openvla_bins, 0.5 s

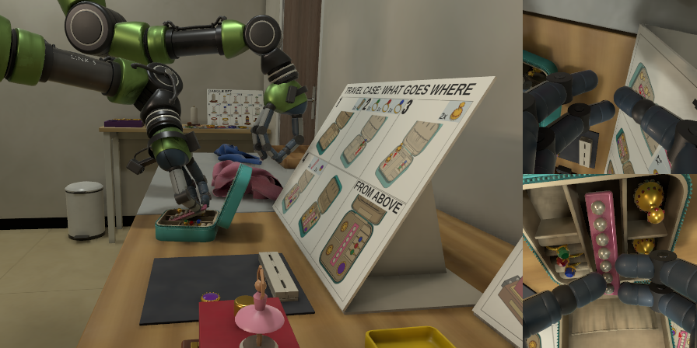R -107 65 695, 38 91 18, 2 -20 98, 6, tips 0 -11 127, 12 12 131, -12 12 131. L 26 -40 805, -21 98 -4, 95 21 24, 5, tips 0 12 145, 12 -18 147, -12 -2 143. Base. Camera 1040, 3 -98 -20

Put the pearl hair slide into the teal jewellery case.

128 129 129 128 128 128 0 128 128 128 128 128 128 128 128 128 128 128 128 128 128 128 10 128 128 128 128 128 128 128 128 128 128 128 128
